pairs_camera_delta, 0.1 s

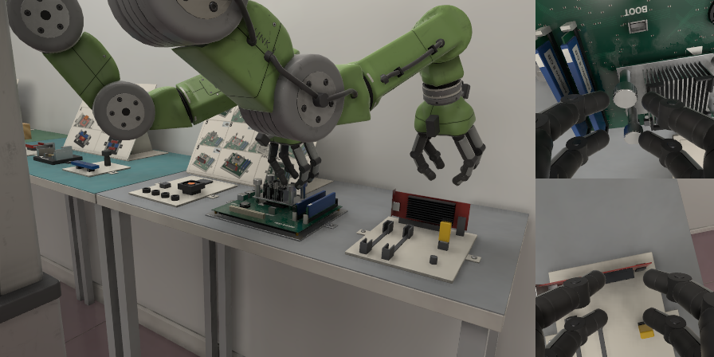R 335 -16 762, 29 80 52, 71 19 -68, 30, tips 18 -23 147, 18 23 147, -18 23 147, -18 -23 147. L 64 -1 911, 17 89 42, -69 -19 69, 25, tips 19 21 146, 18 -20 146, -18 -21 147, -18 20 146. Base. Camera 1192, 1 -97 -25

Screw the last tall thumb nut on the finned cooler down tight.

R: position x=+0 y=+0 z=+0 grip=+1 thumb thumb_x=+0 thumb_y=-1 thumb_z=+0 index index_x=+0 index_y=+1 index_z=+0 middle middle_x=+0 middle_y=+0 middle_z=+0 ring ring_x=+0 ring_y=+0 ring_z=+0 | L: position x=-7 y=+1 z=+4 rotation rx=+0.2 ry=-29.5 rz=-7.7 grip=-8 thumb thumb_x=+0 thumb_y=-4 thumb_z=+0 index index_x=+0 index_y=+4 index_z=+0 middle middle_x=+0 middle_y=+5 middle_z=+0 ring ring_x=+0 ring_y=-4 ring_z=+0 | base forward=+0 left=+0 turn_left=+0.0
